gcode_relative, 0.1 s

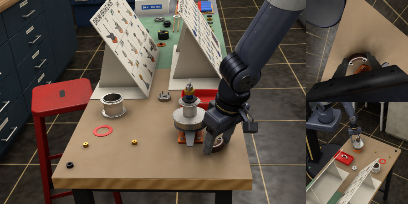R 393 -186 16, 13 -24 -96, 89 46 0, 59. Camera 682 545 573, -16 -86 -48, -97 22 -7

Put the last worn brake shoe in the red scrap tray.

G91 G1 X0.4 Y0.1 Z-0.5 A0.0 B0.0 C0.0 S48.8
